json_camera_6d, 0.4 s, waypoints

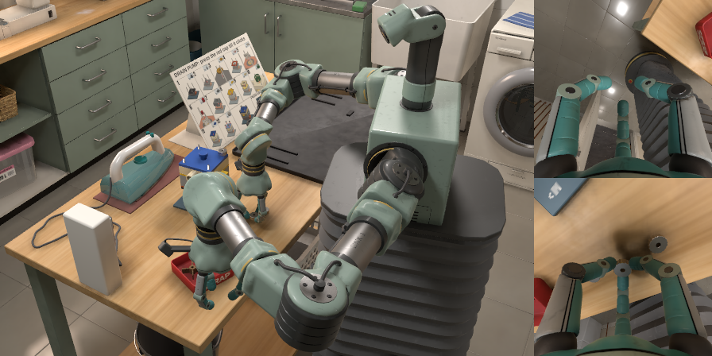R -35 102 1647, 0 82 57, 100 0 -1, 20, tips 0 -19 146, 16 9 146, -15 9 146. L -95 224 1142, 0 82 57, -49 -49 72, 37, tips 0 27 146, 23 -13 146, -23 -13 146. Base. Camera 1060, 0 -82 -57
{"right": {"position": [-0.035, 0.102, 1.647], "rotation": [0.013, -0.572, 0.820, 1.000, 0.004, -0.013], "gripper": 0.020, "thumb": [0.000, -0.019, 0.146], "index": [0.016, 0.009, 0.146], "middle": [-0.015, 0.009, 0.146]}, "left": {"position": [-0.095, 0.224, 1.142], "rotation": [-0.872, 0.282, -0.400, -0.490, -0.494, 0.718], "gripper": 0.037, "thumb": [0.000, 0.027, 0.146], "index": [0.023, -0.013, 0.146], "middle": [-0.023, -0.013, 0.146]}, "base": [0.000, 0.000, 0.000]}

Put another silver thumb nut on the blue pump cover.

{"right": {"position": [-0.079, 0.017, 1.618], "rotation": [-0.499, -0.496, 0.710, 0.866, -0.288, 0.408], "gripper": 0.005, "thumb": [0.000, -0.009, 0.142], "index": [0.005, 0.003, 0.140], "middle": [-0.003, 0.001, 0.139]}, "left": {"position": [-0.095, 0.224, 1.142], "rotation": [-0.872, 0.281, -0.401, -0.490, -0.494, 0.719], "gripper": 0.037, "thumb": [0.000, 0.026, 0.146], "index": [0.023, -0.013, 0.146], "middle": [-0.023, -0.013, 0.146]}, "base": [0.000, 0.000, 0.000]}
